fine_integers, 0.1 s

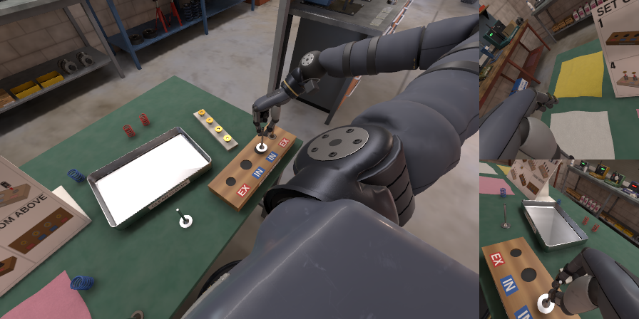R 312 -423 124, -15 29 -95, 82 57 5, 0, tips 17 37 124, 17 53 126, 6 45 63, -10 43 56, -22 42 51. L 370 560 241, 0 0 -100, -82 -57 0, 96, tips 15 12 123, 21 -106 124, 4 -106 125, -13 -107 122, -28 -104 102. Base. Head -50 55. Camera 97 -55 573, 37 -44 -82, -77 -64 0
31201,-42313,12371,-13107,-25458,-2750,0,1669,3664,12394,1737,5316,12581,646,4475,6306,-1018,4262,5559,-2190,4187,5072,36969,55991,24100,27827,-14554,10,9600,1511,1200,12309,2107,-10568,12423,401,-10622,12529,-1251,-10687,12156,-2813,-10440,10220,0,0,0,-8719,9591

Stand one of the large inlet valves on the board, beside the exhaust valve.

31205,-42317,11862,-13114,-25450,-2721,56,1750,4559,12100,1793,4292,12157,647,4428,6330,-1031,4288,5526,-2135,4140,5105,36960,56004,24093,27829,-14553,8,9600,1511,1199,12309,2107,-10568,12423,401,-10622,12529,-1251,-10687,12156,-2813,-10440,10220,0,-1,0,-8714,9590
